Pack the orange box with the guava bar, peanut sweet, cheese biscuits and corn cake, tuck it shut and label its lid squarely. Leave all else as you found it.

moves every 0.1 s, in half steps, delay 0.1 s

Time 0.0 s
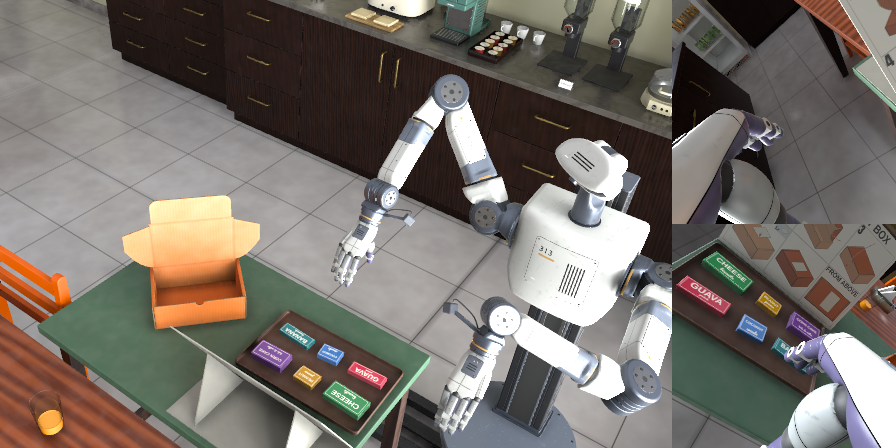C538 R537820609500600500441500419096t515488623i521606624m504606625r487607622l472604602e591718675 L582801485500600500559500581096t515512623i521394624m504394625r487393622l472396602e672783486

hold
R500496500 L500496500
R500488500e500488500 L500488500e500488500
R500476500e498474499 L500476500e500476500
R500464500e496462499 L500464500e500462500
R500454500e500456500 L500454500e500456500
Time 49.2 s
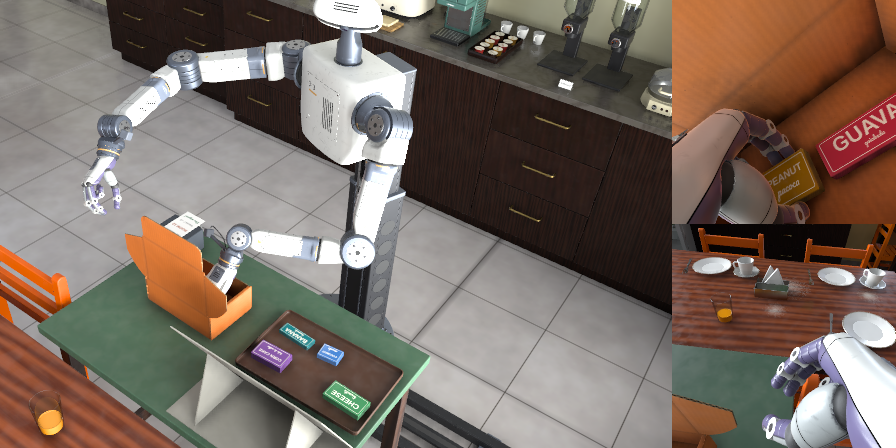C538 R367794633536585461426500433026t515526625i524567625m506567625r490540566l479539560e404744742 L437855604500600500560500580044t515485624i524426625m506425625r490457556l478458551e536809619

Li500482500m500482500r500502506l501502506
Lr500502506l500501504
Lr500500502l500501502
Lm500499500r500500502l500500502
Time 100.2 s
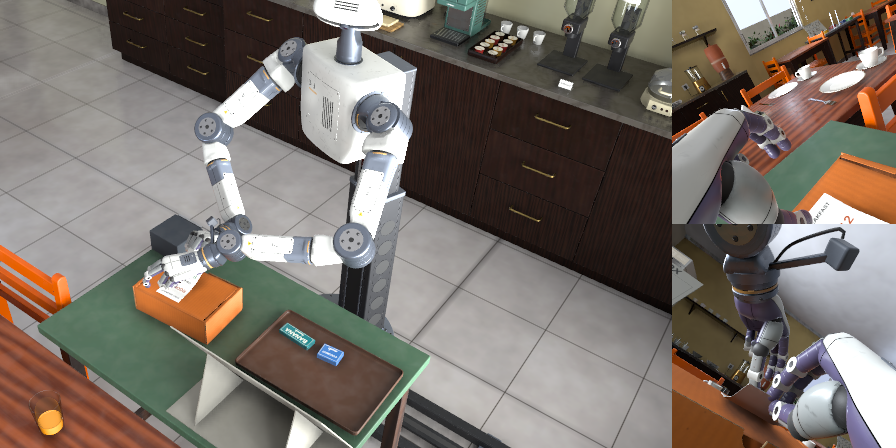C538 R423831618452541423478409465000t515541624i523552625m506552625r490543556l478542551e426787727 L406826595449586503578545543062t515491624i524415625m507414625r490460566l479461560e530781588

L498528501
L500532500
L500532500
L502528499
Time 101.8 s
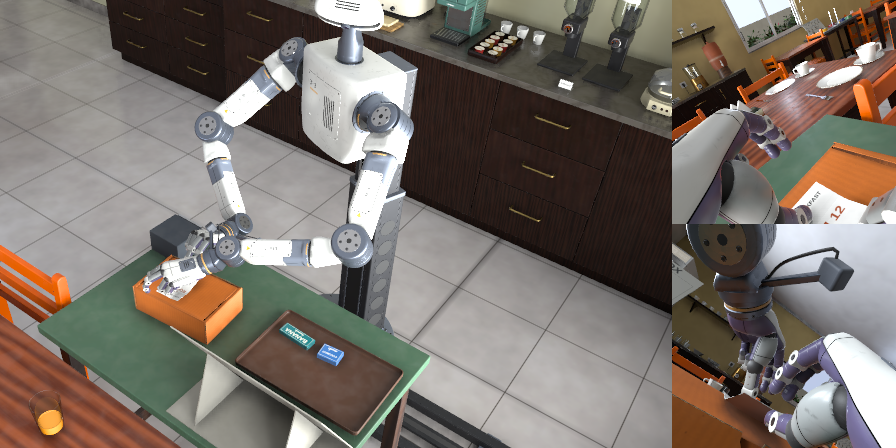C538 R423830619452542423478409464018t515529625i523561625m506563625r490540558l478541553e425786727 L405831596449586503579545543059t516488625i524415625m507414625r490460566l479461560e529784591

Rt500498499l501497504 Lt496513499
R501502504r500501504l501498503 Lt496514499
R504502507501500497500t500501500i500501500r500501504l501499503
R505502509t500502500r500500502 Lt495514499
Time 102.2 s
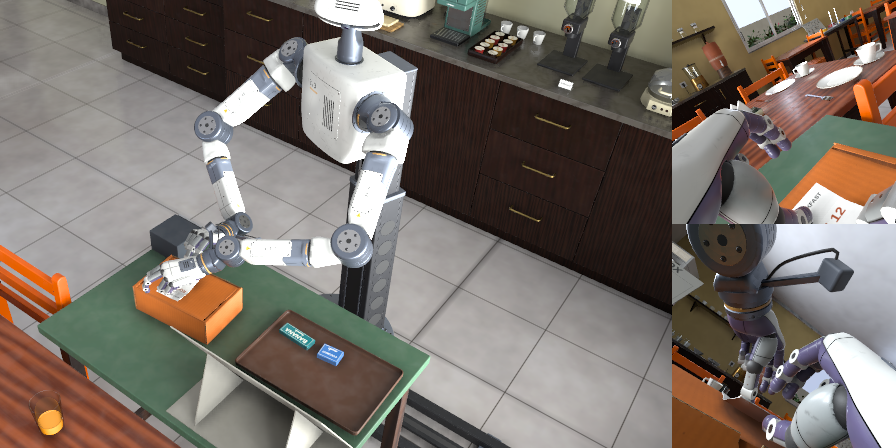C538 R423830619452543424478410463023t515525624i523563625m506564626r490541563l479539558e425786728 L405831596449586504578545543060t516489625i524415625m507414625r490460566l479461560e529784591

R507502510t500503500r500499501l500500501 Lt495515499
R508502512t500504500r500499501l500500501
R503502510
R502504506r500500501 Lt495516498
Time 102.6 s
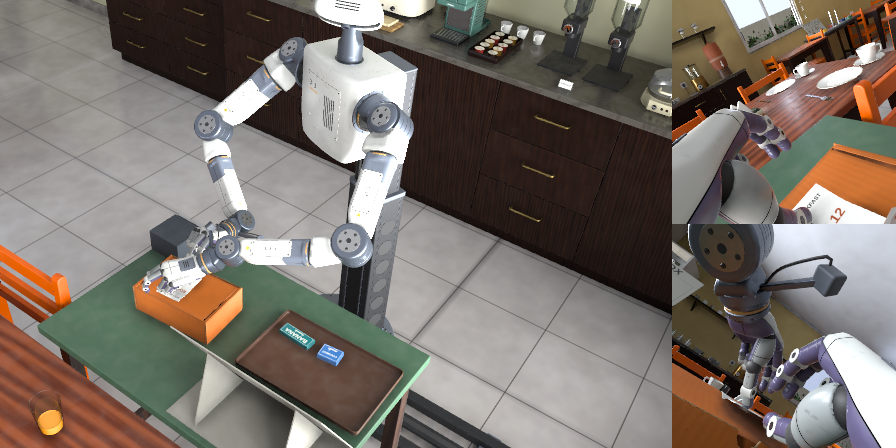C538 R425830621452543424477410463020t515529624i523564625m506564626r490540565l479539559e425786729 L405831596449586503578545543060t515489625i524415625m507414625r490460566l479461560e529784591

R502504508
R506502513 Lt496516498
R507498517 Lt495516498
R511496522
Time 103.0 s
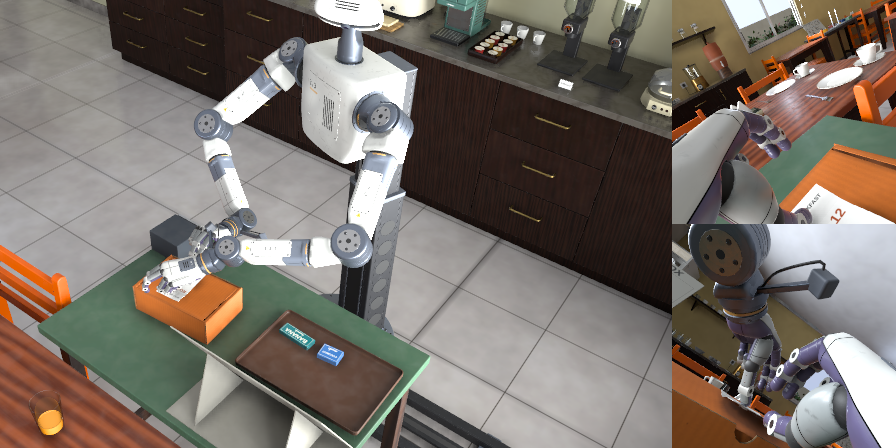C538 R426830624452544424477410463019t516530624i523564625m506564626r490540566l479539560e424787731 L405831596449586503578545543061t515491624i524415625m507414625r490460566l479461560e529784591

R509492533
R508484550e480484542 Lt496514499
R492472561e471474553
R470464562e465462562 Lt496513499
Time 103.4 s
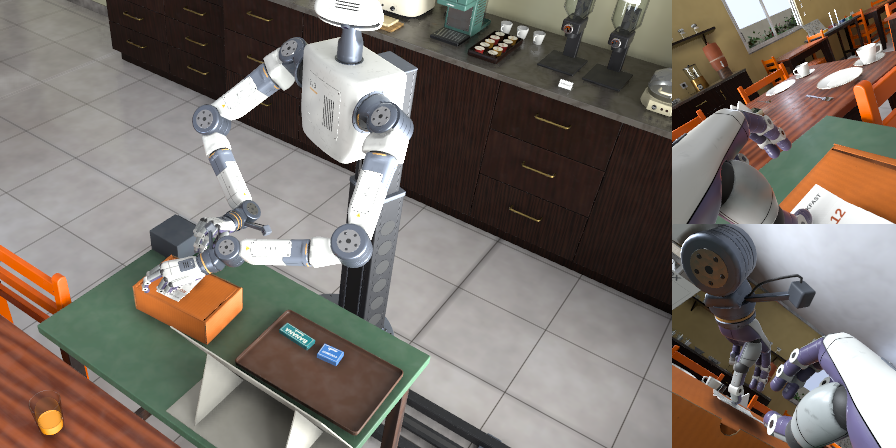C538 R428827632452544424477410463019t516530624i523564625m506564626r490540566l479539560e422786737 L405831596449586503578545543061t515491624i524415625m507414625r490460566l479461560e529784591

R449462558e466456565 Lt496512499
R438458556e467450567 Lt496511498
R451468543
R471484522 Lt496509499
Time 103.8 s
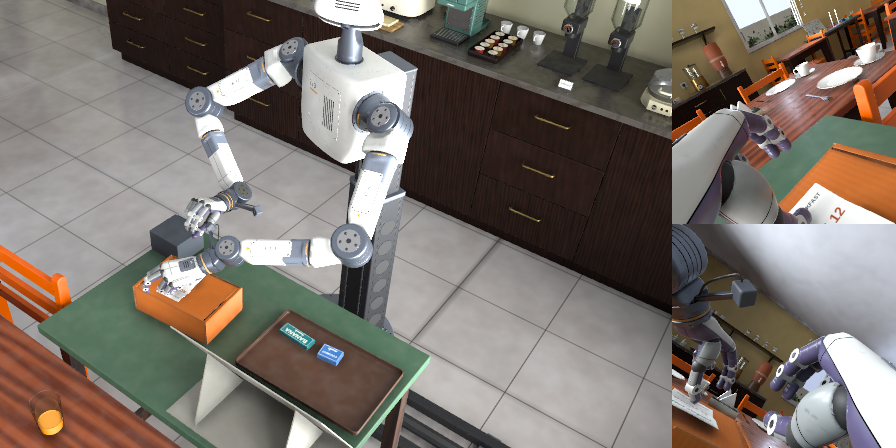C538 R419819644452544424477410463019t515530624i523564625m506564626r490540566l479539560e416777750 L405831596449586503578545543061t516490623i524415625m507414625r490460566l479461560e529784591

Lt496509499
R497502497
hold
L501516497e501504504
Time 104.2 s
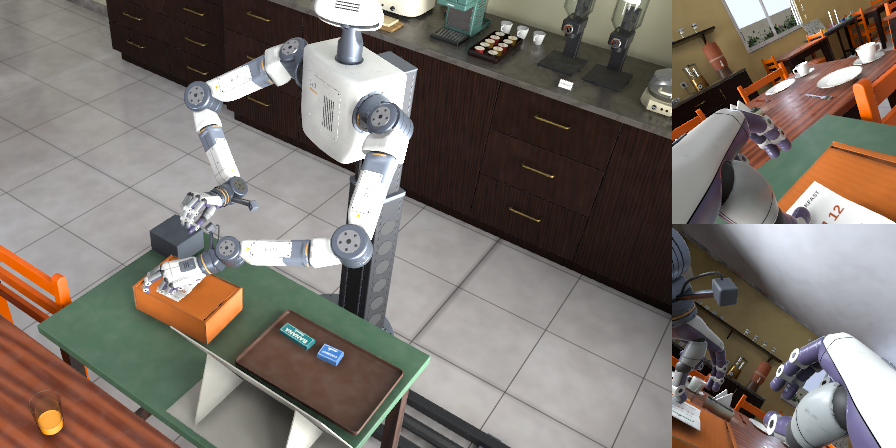C538 R417817646452544424477410463019t515530624i523564625m506564626r490540566l479539560e414775754 L405831596449586503578545543060t516490621i524415625m507414625r490460566l479461560e529784592

L504500505
L508484512
L519484527498500501500
L525494538t500501501
